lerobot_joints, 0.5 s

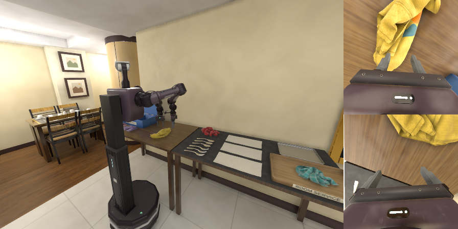R joints 108 35 -128 99 -61 10 32, 490 -192 151, 0 0 -100, 87 50 0, 110. L joints 100 2 -128 78 -54 17 12, 507 11 104, -1 0 -100, -40 91 0, 57. Torso joints 802. Base. Camera -664 -966 656, 80 55 -26, 56 -83 -3
{"right_j1.pos": 107.7, "right_j2.pos": 34.8, "right_j3.pos": -127.6, "right_j4.pos": 98.9, "right_j5.pos": -61.1, "right_j6.pos": 10.2, "right_j7.pos": 31.8, "right_grip.pos": 100, "left_j1.pos": 99.6, "left_j2.pos": 2.1, "left_j3.pos": -128.3, "left_j4.pos": 78.0, "left_j5.pos": -54.3, "left_j6.pos": 16.9, "left_j7.pos": 11.9, "left_grip.pos": 52, "t1.pos": 801.6, "forward.pos": 0.0, "left.pos": 0.0, "turn_left.pos": 0.0}

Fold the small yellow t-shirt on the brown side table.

{"right_j1.pos": 108.1, "right_j2.pos": 36.3, "right_j3.pos": -127.9, "right_j4.pos": 99.1, "right_j5.pos": -61.0, "right_j6.pos": 10.3, "right_j7.pos": 21.8, "right_grip.pos": 100, "left_j1.pos": 95.9, "left_j2.pos": -2.3, "left_j3.pos": -128.4, "left_j4.pos": 69.3, "left_j5.pos": -54.9, "left_j6.pos": 17.9, "left_j7.pos": -9.9, "left_grip.pos": 45, "t1.pos": 801.1, "forward.pos": -0.1, "left.pos": 0.0, "turn_left.pos": 0.0}
